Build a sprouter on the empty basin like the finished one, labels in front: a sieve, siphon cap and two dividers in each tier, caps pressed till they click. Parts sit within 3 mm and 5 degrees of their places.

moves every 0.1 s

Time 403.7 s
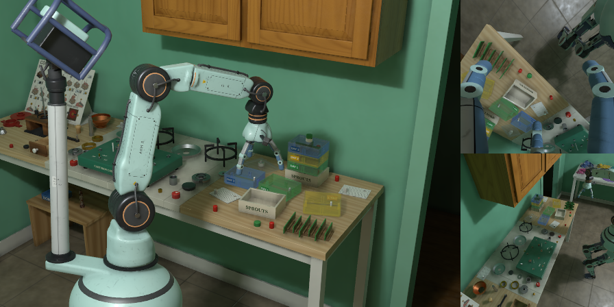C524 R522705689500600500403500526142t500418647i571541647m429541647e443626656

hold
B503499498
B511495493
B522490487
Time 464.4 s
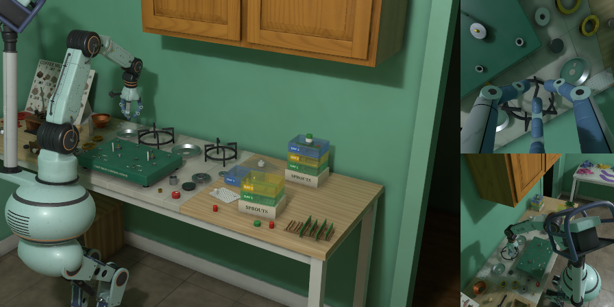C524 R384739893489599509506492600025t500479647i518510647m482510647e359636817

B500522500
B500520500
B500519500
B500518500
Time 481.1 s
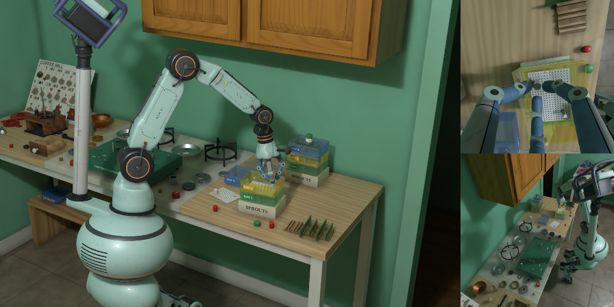C524 R541748749518598493412513455019t500482646i515509647m485509646e460635738

R478471499497479503500t500495500i505503500m495503500
R468479497496469505500
R461490496495461507500i504502500
R458497496495458507500
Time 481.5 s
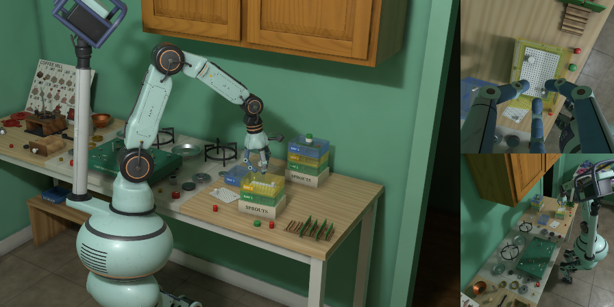C524 R527738748515599494439504421029t500478646i519511647m480511646e447629735

R457500496496456507500
R456501496497456507500
R457502496497457507500
R458511496498456507500
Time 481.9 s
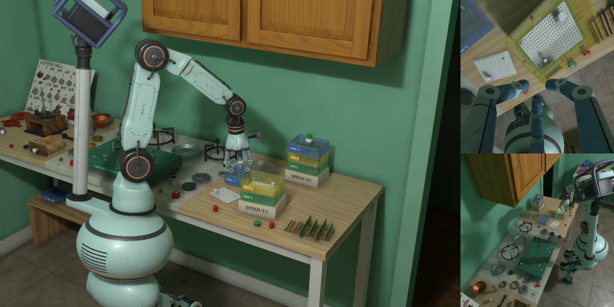C524 R508738746508600496501496400030t500477646i520511647m480511646e434625732

R459522496499457506500
R460534496499459506500
R464543496500463505500
R475547497501473504500
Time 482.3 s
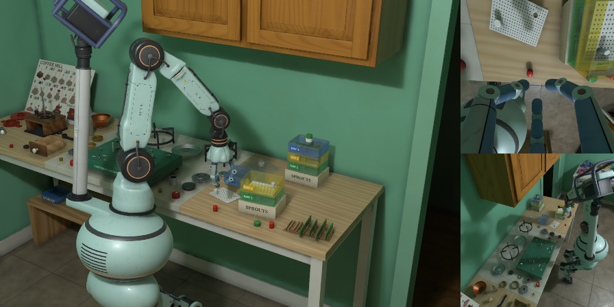C524 R492749745502600498554497416030t500477646i520511647m480511646e433625732

R487544498500485502500
R495534499500494501500
R498522499
R499511499
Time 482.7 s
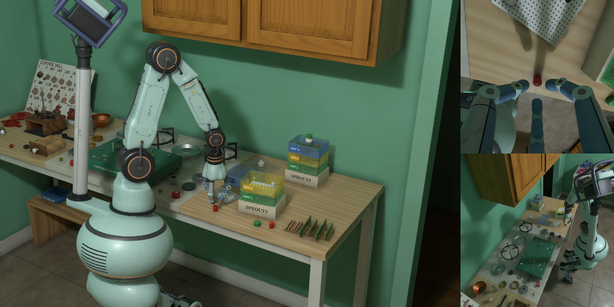C524 R487767744499600499570499429030t500477646i520511647m480511646e445628736

R500503500
hold
hold
hold
R501505499501500499500
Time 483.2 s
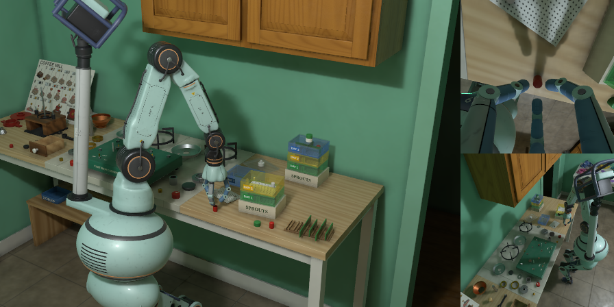C524 R486768744500600499570499428030t500477646i520511647m480511646e446629736

R501511499
R501511499501499500500
R500509499t500504500i495497500m504498500
R500509499500500500500
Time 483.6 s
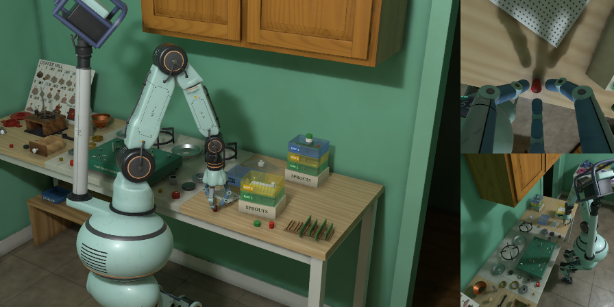C524 R487772744500600500571500429028t500478646i519511647m480511646e450631738

R500510500t500504500i495497500m504498500
R500507500t500504500i495497499m504498500
Rt500504500i495497499m504498500
Rt500504500i495497500m504498500
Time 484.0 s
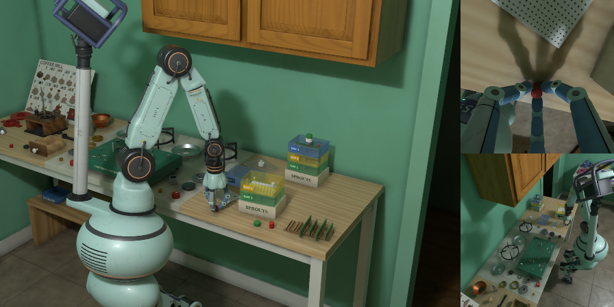C524 R487775744500600500570500429016t500484646i513507646m485509647e454632739

Rt500504500i498499500m504497500
Rt500503498i496498497m505497497
Rt500509495i488493492m512493492
R500499500t500513493i483490489m517490489
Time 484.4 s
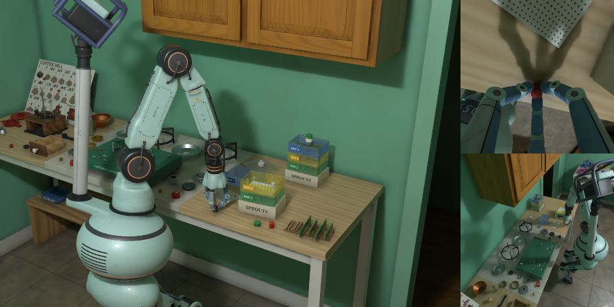C524 R487775743500600500570500429013t500485646i512507646m487508646e453632739

R500493500t500510495i487493492m513492492
R500484500
R500471500
R500460500m513493493
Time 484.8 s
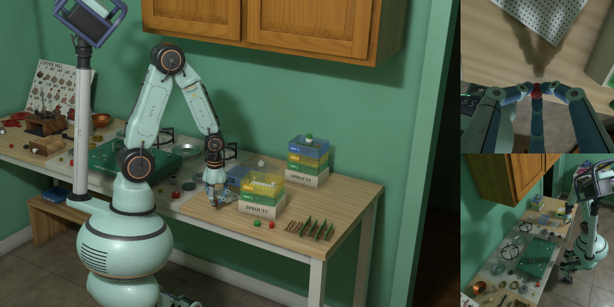C524 R487770744500600500570500429012t500485646i511506645m487507646e446629736

R500455500t500511495i487492492
R502454501500497500500t500512494i485491491m516491491
R513454502500489500500t500514493i483490489m517490489
R525455502499479501500t500514492i482490488m518490488
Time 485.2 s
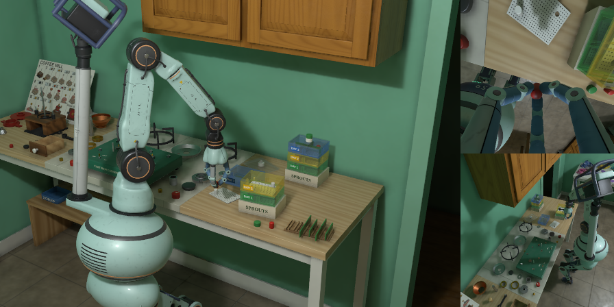C524 R489748744501600501575499434012t500485646i511506645m487507646e428624730

R538460504499468501500m518490489
R547467505500460500500
R551482505500457500500
R550498504499458500500
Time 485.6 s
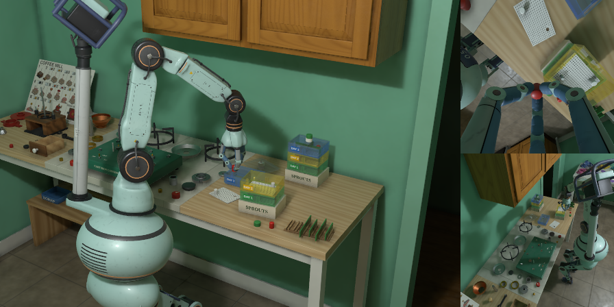C524 R505734745500600500597500475011t500486645i511506645m488507646e435625732

R541516504499466500500
R531528503500474500500
R517527502500485499500
R506519501
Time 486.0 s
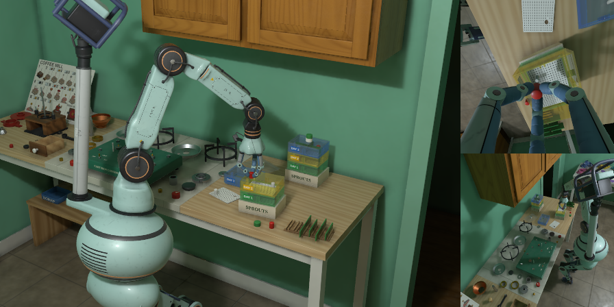C524 R521743747499600499597501523011t500486645i511506645m488508646e451630735

R500510500500499499500
hold
hold
R500500500
hold
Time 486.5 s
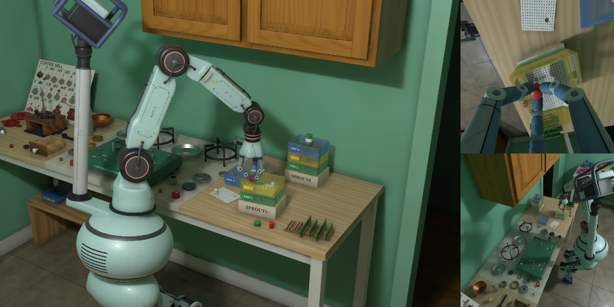C524 R521746747500600499597500524011t500486645i511506645m488508646e452631735

R500502499
R499504498
R499505499
R500505500
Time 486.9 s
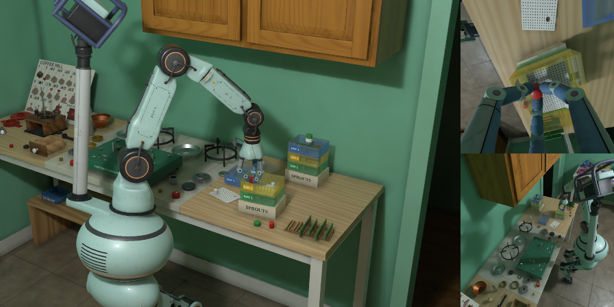C524 R521747746500600500597500524011t500486645i511506645m488508646e453631735

R500505500
R500505500
R500506500
R500506500t500513494i482490489m516489490
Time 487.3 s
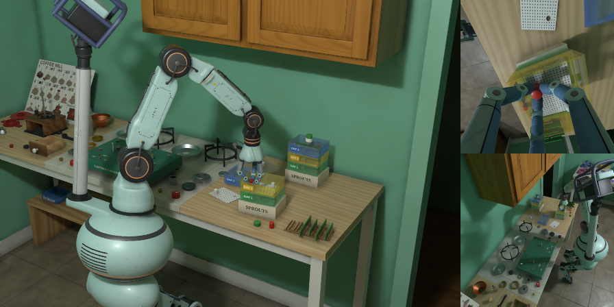C524 R521750746500600500597500524011t500486645i511506645m488507646e454632736

R500504500t500506497i491495495m508495496
Rt500499500i501500500m500501500
Rt500498500i502501500m498502500
Rt500498500i502501500
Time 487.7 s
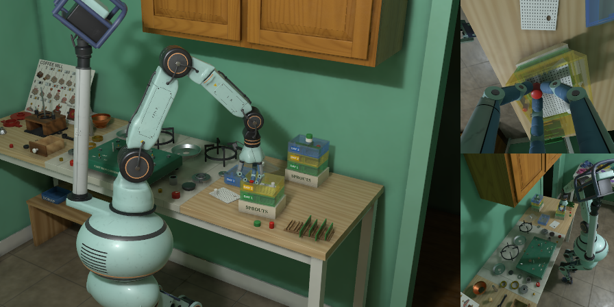C524 R521750746500600500597500524016t500483646i513507646m486509646e455632736

hold
hold
Ri502501500m499500500
Rt500499500i503502500m498501500
